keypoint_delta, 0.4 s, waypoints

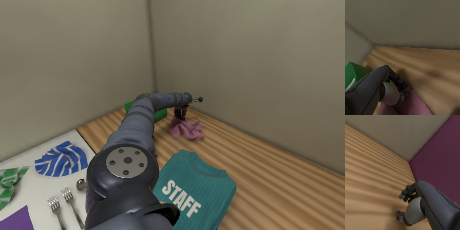R 466 472 -208, 16 98 7, 90 -17 40, 30, tips 15 24 124, 21 69 125, 4 70 125, -12 70 122, -27 72 109. L 71 574 774, 3 100 -7, 24 -7 -97, 6, tips 14 -34 125, 21 -53 126, 4 -57 125, -12 -51 122, -28 -55 109. Base. Head 63 35. Camera 590, 0 58 82, 100 0 0

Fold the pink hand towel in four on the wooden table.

R500500501504499502496500499t500500500i500500500m500500500r500500500l500500500 L500504501497501506500500494t501500499i500506499m500508500r500504500l500506500 B500500500
